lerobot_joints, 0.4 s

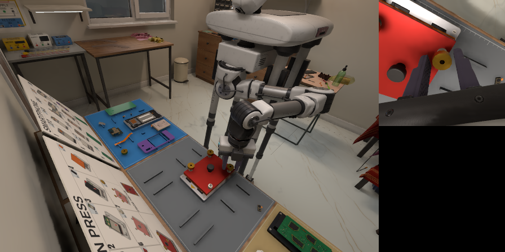R joints -105 99 80 125 77 94 118, 525 258 62, -1 1 -100, -65 76 1, 33. Torso joints 495. Base. Camera 940 442 556, -57 -55 -61, -73 68 7
{"j1.pos": -105.4, "j2.pos": 99.0, "j3.pos": 79.8, "j4.pos": 124.9, "j5.pos": 77.0, "j6.pos": 93.8, "j7.pos": 118.5, "grip.pos": 30, "t1.pos": 495.4, "forward.pos": 0.0, "left.pos": 0.0, "turn_left.pos": 0.0}

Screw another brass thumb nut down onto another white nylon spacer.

{"j1.pos": -106.1, "j2.pos": 103.9, "j3.pos": 82.3, "j4.pos": 124.8, "j5.pos": 74.4, "j6.pos": 88.9, "j7.pos": 67.5, "grip.pos": 30, "t1.pos": 495.5, "forward.pos": -0.1, "left.pos": 0.0, "turn_left.pos": 0.0}
